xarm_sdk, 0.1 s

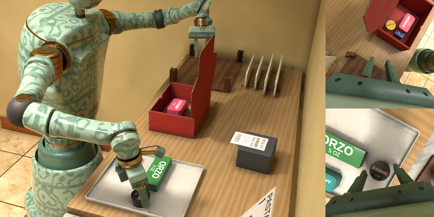R 532 -504 38, 17 13 -98, 59 -81 0, 75. L 552 270 178, 13 -41 -90, -96 -29 0, 32. Base. Camera 830 -1368 832, -23 84 -49, 96 27 2
right.set_servo_cartesian([532.3, -503.9, 38.3, -180.0, -12.3, 36.1])
right.set_gripper_position(577)
left.set_servo_cartesian([552.3, 270.0, 178.3, -179.8, -25.4, -73.2])
left.set_gripper_position(246)
base.move(0.0, 0.0, 0.0)

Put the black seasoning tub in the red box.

right.set_servo_cartesian([532.5, -504.2, 30.9, -180.1, -12.4, 36.1])
left.set_servo_cartesian([552.4, 270.2, 178.1, -179.8, -25.4, -73.2])
